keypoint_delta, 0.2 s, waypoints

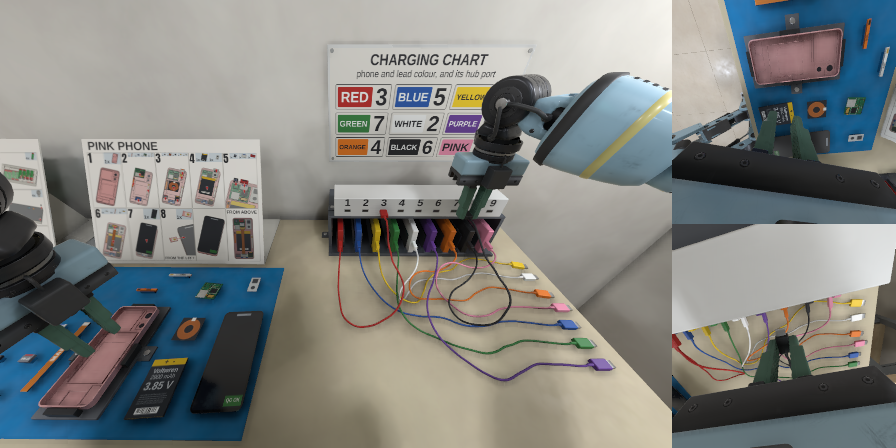R 279 267 392, 0 100 -1, 100 0 -1, 16. L -320 299 147, 0 100 0, 34 0 94, 21. Base. Head 0 37. Camera 425, 0 61 80, 100 0 0

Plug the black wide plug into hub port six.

R481506503516500500484500500 L500500500
